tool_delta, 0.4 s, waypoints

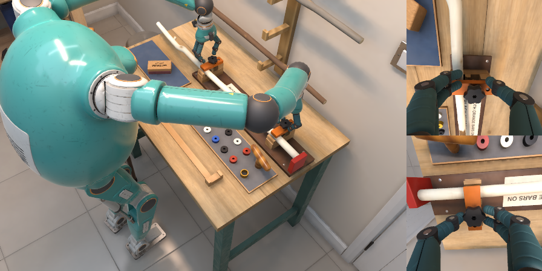R 284 1002 805, 2 100 -1, -55 2 83, 31, tips 0 -25 145, 12 24 146, -12 24 146. L 16 1003 1166, 7 100 2, 82 -7 56, 42, tips 0 29 145, 12 -29 146, -12 -30 147. Base. Camera 1849, 0 80 60, 100 0 0

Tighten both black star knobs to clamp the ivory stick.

R500499501500500500483t500526489i500481494m500481494 L461498500506502501499t500500500i500501500m500503499 B500500500
